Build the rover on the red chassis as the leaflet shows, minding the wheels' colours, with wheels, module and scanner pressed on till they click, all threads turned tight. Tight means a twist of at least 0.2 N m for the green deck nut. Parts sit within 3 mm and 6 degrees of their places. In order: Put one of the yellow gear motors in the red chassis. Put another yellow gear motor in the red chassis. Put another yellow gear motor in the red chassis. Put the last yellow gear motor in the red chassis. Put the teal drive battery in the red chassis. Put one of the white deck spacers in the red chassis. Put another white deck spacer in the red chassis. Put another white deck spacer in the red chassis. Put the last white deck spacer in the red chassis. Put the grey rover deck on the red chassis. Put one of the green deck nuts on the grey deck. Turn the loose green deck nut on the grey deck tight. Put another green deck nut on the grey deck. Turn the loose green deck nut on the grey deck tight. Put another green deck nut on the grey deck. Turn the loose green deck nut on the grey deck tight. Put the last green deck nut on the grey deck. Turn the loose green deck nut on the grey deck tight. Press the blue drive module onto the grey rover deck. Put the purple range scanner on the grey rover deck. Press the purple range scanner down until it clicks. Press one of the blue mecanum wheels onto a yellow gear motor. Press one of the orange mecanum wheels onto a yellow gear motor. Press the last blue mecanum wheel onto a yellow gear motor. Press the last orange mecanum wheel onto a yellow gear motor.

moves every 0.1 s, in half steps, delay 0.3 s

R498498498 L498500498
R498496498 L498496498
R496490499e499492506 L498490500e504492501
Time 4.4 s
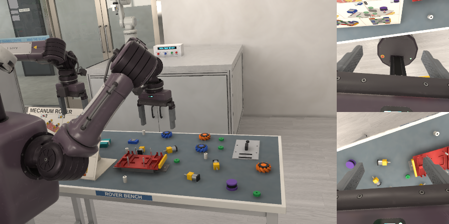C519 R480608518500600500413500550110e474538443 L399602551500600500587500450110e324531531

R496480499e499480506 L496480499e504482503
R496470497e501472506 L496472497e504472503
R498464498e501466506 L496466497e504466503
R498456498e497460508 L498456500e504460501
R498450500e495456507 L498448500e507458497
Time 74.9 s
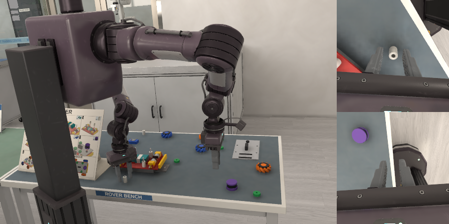C519 R528640495500600500472500404022e523531432 L440672541500600500413500450036e426569608

L498498500500500500464
hold
hold
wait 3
L498492502
L501454506500498500500
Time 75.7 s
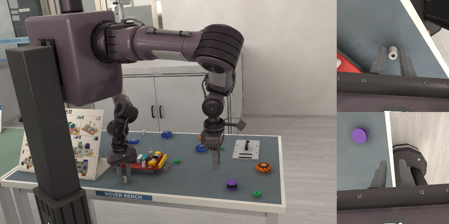C519 R528640495500600500472500404022e523531432 L440671541500600500414500450017e426569608

L506418515500496500500e508458526
L517410537500494500500
L526420558500490500500
L527430575500486500500
L526440583500486500500
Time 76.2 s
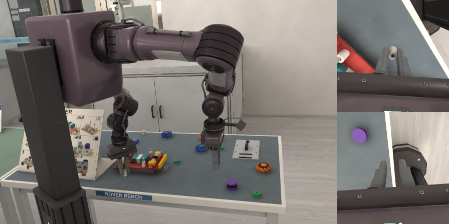C519 R528640495500600500472500404022e523531432 L441662543500600500414500449014e427564611

L519454592502486500500
L511468599502486500500
L503486602500486500500e425460539
L496504596500486500500e431468530
L494534566
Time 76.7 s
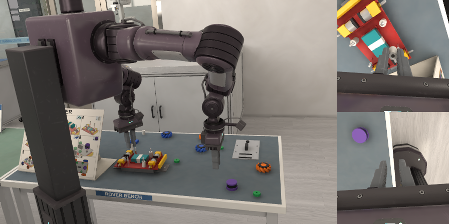C519 R528640495500600500472500404022e523531432 L448644563500600500421500439014e417548625

L496554530500496498500
L497540508
hold
hold
hold
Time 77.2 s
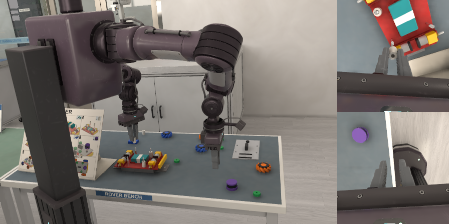C519 R527640495500600500472500404022e523531432 L448649584500600500427500431014e402545631

L496506499
L496510497
L498508498
L498506500
L498510500
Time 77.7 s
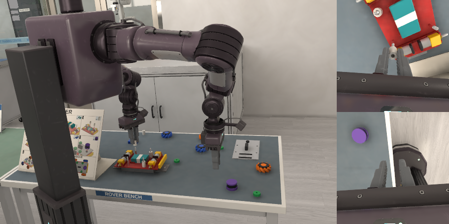C519 R528640495500600500471500404022e523531432 L448651584500600500428500431014e402546630

L496516499
hold
hold
L498500500
hold
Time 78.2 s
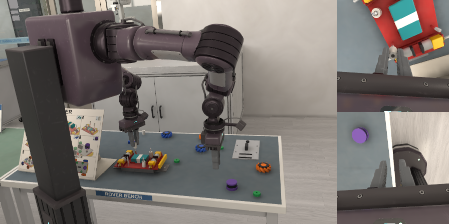C519 R528640495500600500472500404022e523531432 L448654584500600500428500431014e402548630

L498502500
L498522500
L496542499
L498542500
L498532500500500500500
L498518500
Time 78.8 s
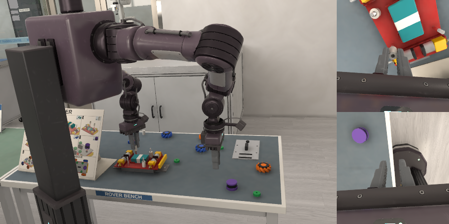C519 R528640495500600500471500404022e523531432 L448658584500600500428500431014e403549629

hold
hold
L498502500500500500510
L498502500500500500508
hold
hold
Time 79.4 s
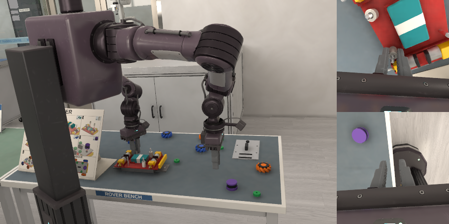C519 R527640495500600500472500404022e523531432 L448664584500600500427500431014e404553628

hold
hold
L496474499e503482505
L496432499
L498414514
L499422536500498500500
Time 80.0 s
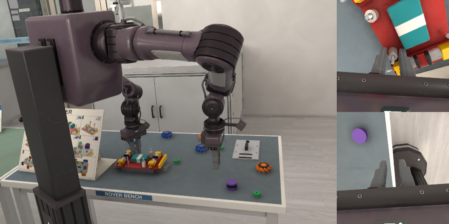C519 R528640495500600500472500404022e523531432 L448664584500600500427500431022e404553628

L499450563
L500486583500498500500
L500508597500496500500
L501514599500494500500e475488504
L501514599e485484504
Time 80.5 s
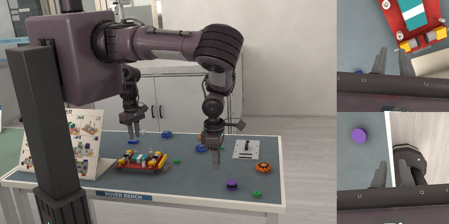C519 R528640495500600500471500404022e523531432 L448646591500600500428500431022e397542632

L502512597500496500500e488492502
L500512597e492496501
L500514597502496500500
L501514599502496500500
L502514597500496500500
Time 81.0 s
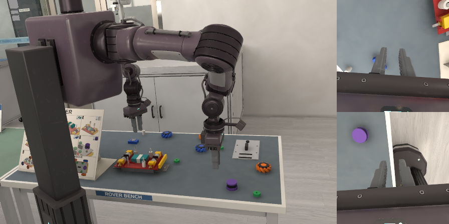C519 R528640495500600500471500404022e523531431 L449650619500600500431500428022e390539633

L502512597500496498500
L502512597500496498500
L501522591502496500500
L500538579502496500500
L498536552
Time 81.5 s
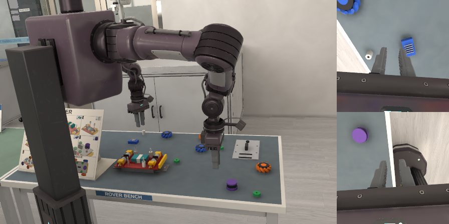C519 R528640495500600500472500404022e523531431 L450654647500600500434499425022e392540633

L499516522
hold
L496498497
hold
L498500500500498500514
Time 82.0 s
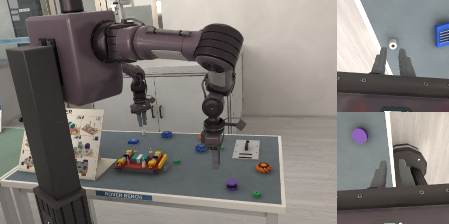C519 R528640495500600500472500404022e523531431 L451661664500600500435500424022e401546630

L498500500
L498498498500500500500
hold
L496498499
hold
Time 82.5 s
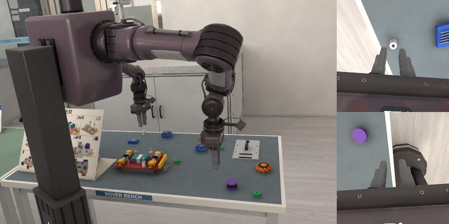C519 R527640495500600500472500404022e523531431 L451661664500600500436500423022e401546630

hold
hold
L498512498
L499534496
L499546496
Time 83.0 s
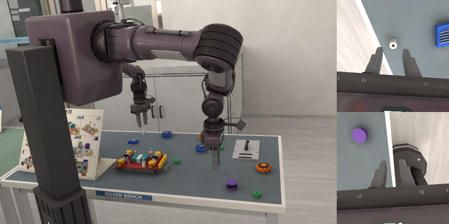C519 R527640495500600500471500404022e523531431 L451661664500600500436500423036e401546630

L499542496
L498526498
L498510500
hold
hold
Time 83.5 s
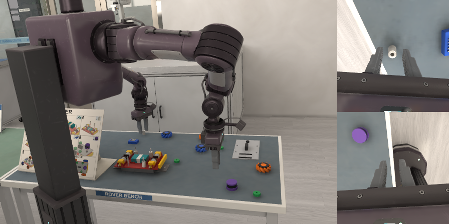C519 R528640495500600500471500404022e523531431 L451671664499600500436499423036e405552627

hold
L498498500500500500464
hold
L496498497
hold
hold
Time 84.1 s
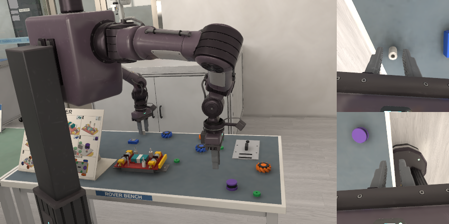C519 R527640495500600500471500404022e523531431 L451672664500600500436500423036e406554627

hold
L498474498
L498430500e476448523
L498402498e466430527
L495394493500498500500
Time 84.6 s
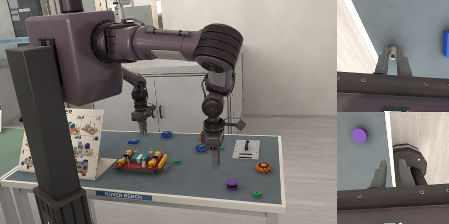C519 R527640495500600500472500404022e523531431 L451671664499600500436499423014e406553627

L494406473500492500500
L492430442500486500500
L490456416498480500500
L490478402498474500500
L489492395500472500500e478498501
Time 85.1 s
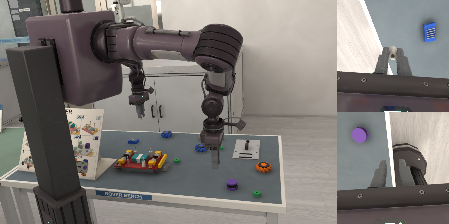C519 R527640495500600500471500404022e523531431 L450646660500600501439501420014e394537633

L487496395500474500500
L489496395498474500500
L489496395498472500500
L489496397498472502500
L489494397500472500500
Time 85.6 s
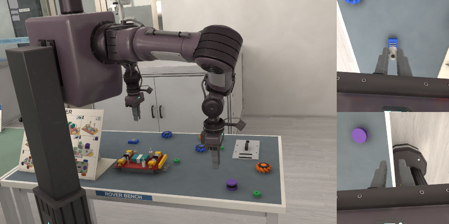C519 R527640495500600500472500404022e523532431 L448641632500600501460501408014e384535634

L489496395500474500500
L489496395498474500500e533514497
L487496395498472500500
L487496395500472500500
L489496397500472500500
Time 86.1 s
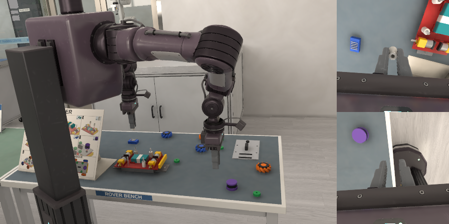C519 R527640495500600500471500404022e523532431 L445640603500600501485501401014e385539633

L489494395498472500500e575516485
L489502399498474500500e586510479
L488514403500474500500e586528468
L491534428500480500500
L495558469500490500500
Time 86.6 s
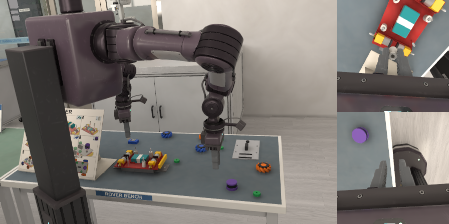C519 R527640495500600500472500404022e523531432 L443639574500600500512500401014e401545631

L495554495
L495526503
hold
hold
hold
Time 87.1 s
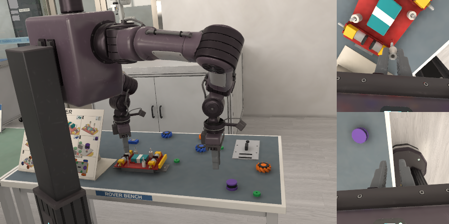C519 R528640495500600500472500404022e523531432 L441650561499600500523500403014e413554624

hold
L498506502
L498512502
L498510502
L498506500
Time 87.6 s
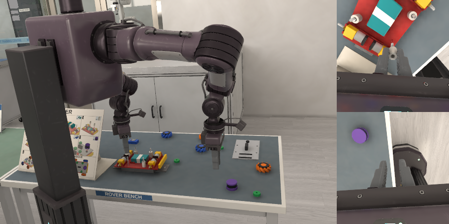C519 R528640495500600500471500404022e523531432 L442650561500600500523500403014e412555624

L496510499
L496514499
L498510500
hold
hold
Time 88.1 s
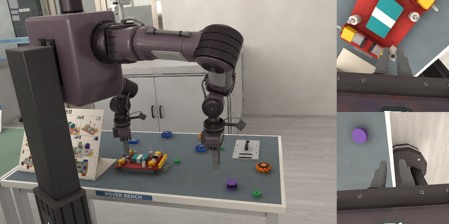C519 R528640495500600500472500404022e523531432 L442654562500600500523500403014e412556624

L498522500
L498544500
L498544500e501516492
L498532500e503508494
L498518500
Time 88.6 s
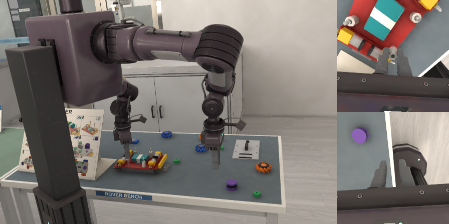C519 R528640495500600500471500404022e523531432 L442658562499600500523500403014e412558623

hold
hold
L498500500500500500510
L498500500500500500508
hold
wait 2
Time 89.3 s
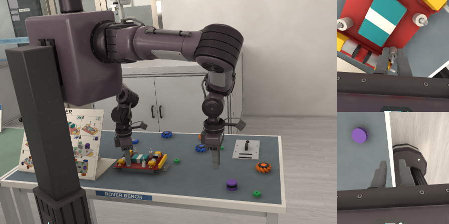C519 R528640495500600500471500404022e523531432 L442664562500600500523500403014e412561622

hold
L496492501
L496456499
L498418502
L496402512500502500500e498448524
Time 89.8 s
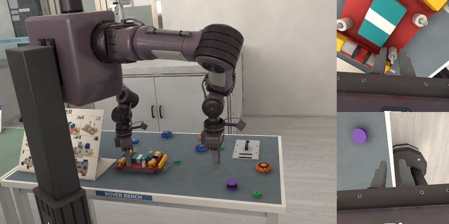C519 R528640495500600500472500404022e523531432 L442664562500600500523500403022e412561622

L492404527500506500500e488438528
L489414547500510500500e465434533
L486426565500514500500e448420535
L483430572500516500500e441412528
L483430572500516500500e428422522
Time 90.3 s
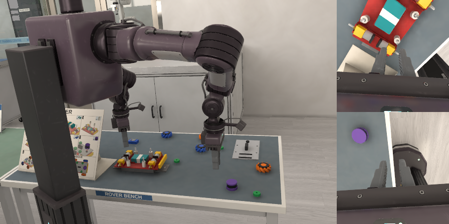C519 R528640495500600500471500404022e523531432 L441642566500600500520500402022e410550627

L483430572500516502500e421434516
L483432572500516502500e422434505
L485432573502516500500e423436499
L485432573502516500500e420452494
L483432572500516500500e425452485
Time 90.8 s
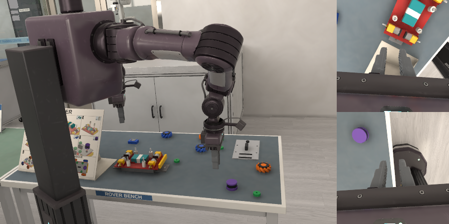C519 R527640495500600500471500404022e523531432 L437622586500600499505500400022e391529634

L483434572500516500500e436454480
L485432573502516500500e446462480
L485434573502516502500e456468481
L486454569500516502500e468480485
L487476559500514500500e479490489
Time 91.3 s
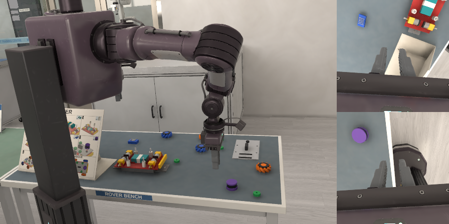C519 R527640495500600500472500404022e523531432 L434603606500600500489500401022e369514631

L491492535
L496498512
hold
L498498498
hold
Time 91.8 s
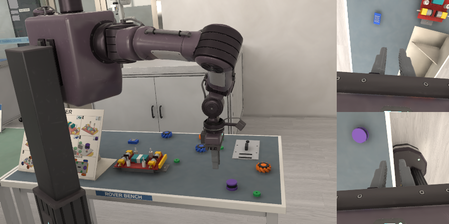C519 R527640495500600500472500404022e523531432 L431595621500600500478500402022e360510627

B500499506
B501496517
B501494529
B501492540
B502490550
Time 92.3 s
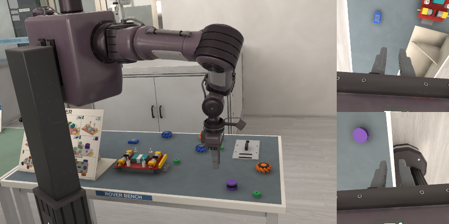C519 R528640496500600500473500404022e524531432 L430594621500600500480500402022e359510627

B502488559
B502486565
B503485570
B503485574
B503485575
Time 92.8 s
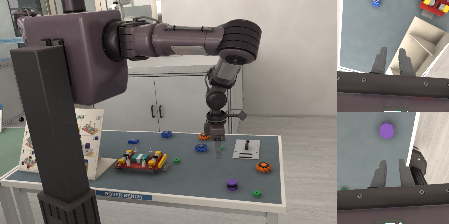C519 R532640515500600500491500400022e539531449 L413594619500600500498500400022e344510613

B503485573
B503485571
B503486567
B503488561
B502490553
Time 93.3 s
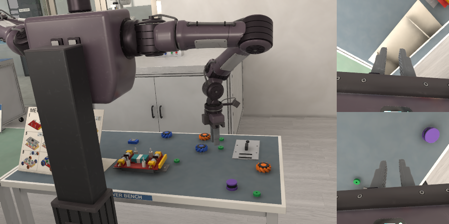C519 R533640544500600500520500402022e558531482 L389594610500600500527500404022e324510585

B501491543
B501493532
B501496521
B500498510
hold
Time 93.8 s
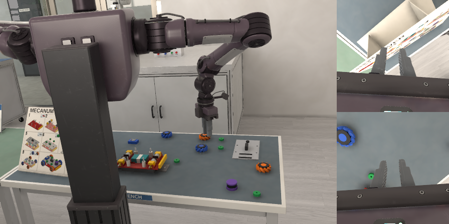C519 R528640565500600500539500408022e565531512 L373594600500600500546500411022e315510560

hold
R538516518500480500515
R577534538500458500500
R592540546500452500500
R592540546500452500500
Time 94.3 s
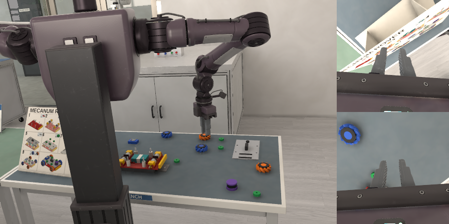C519 R528640568500600500544500410022e566531517 L372594598500600500548500413022e314510555

R590538544502452500500
R589536542502450500500
R587536541500452500500
R587538543500454498500
R579534540502462498500
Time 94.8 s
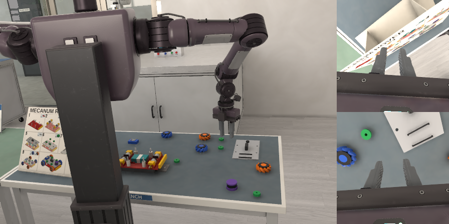C519 R554652581500600500579500439037e565533524 L372594598500600500548500413022e314510556

R566526532502472500500
R536512516500486498500
R510502503
hold
hold
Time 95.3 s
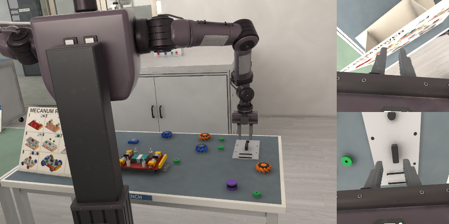C519 R575661591499600500596501470037e561538539 L372594598500600500548500413022e314510555

R498496498
hold
R500512500
R500536500
R498548498
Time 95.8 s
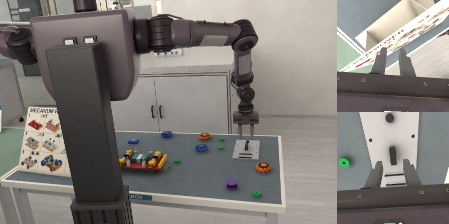C519 R575661591500600500596500471037e561538540 L372594598500600500548500413022e314510555

R498546498
R498530498
R498510498
hold
hold
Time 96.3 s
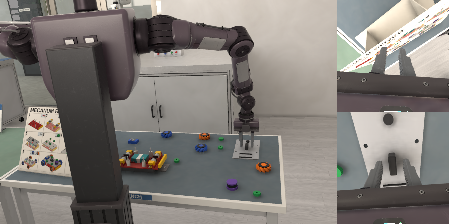C519 R575672592500600500596500471037e558544544 L372594598500600500548500413022e314510555

R498498498
R498498498500500500463
hold
hold
hold
R498498498
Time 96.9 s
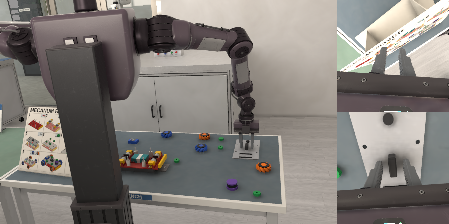C519 R575672592500600500596500471037e557545545 L372594598500600500548500413022e314510555

hold
hold
hold
R492476497500502500500
R482436497500506500500
R458422496502516500500
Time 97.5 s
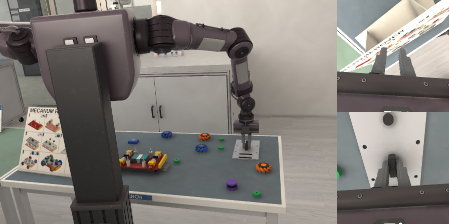C519 R575672592500600500596500471013e557545545 L372594598500600500548500413022e314510555

R425444489500528500500
R403468487500534502500
R396478491500538502500
R394482490500538500500
R395484488500538500500e496500514
